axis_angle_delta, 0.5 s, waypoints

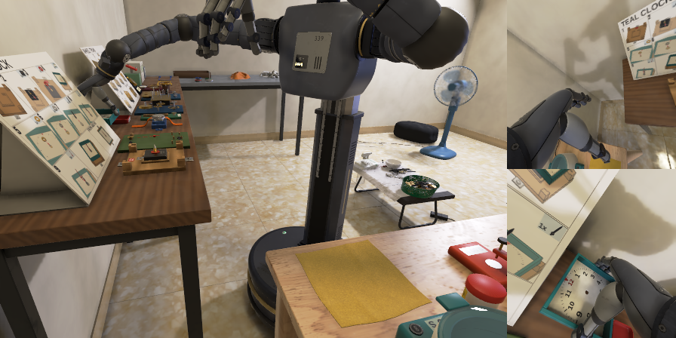R 611 -504 928, 0 0 -100, 81 -59 0, 96, tips 14 -24 117, 21 117 118, 4 116 119, -12 116 117, -28 109 99. L 591 155 1153, 0 0 -100, -100 0 0, 96, tips 15 12 123, 21 -106 124, 4 -106 125, -13 -107 122, -28 -104 102. Base. Camera 947 544 1166, -67 -63 -40, -69 72 2

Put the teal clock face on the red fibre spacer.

right position: 0.0 0.1 0.8; rotation: -0.42 0.40 0.82 0.1; thumb: -0.1 1.3 0.4; index: 0.0 -1.1 0.4; middle: 0.1 -0.7 0.2; ring: 0.1 -0.5 0.2
left position: 0.0 0.0 0.0
base: 0.0 0.0 0.0
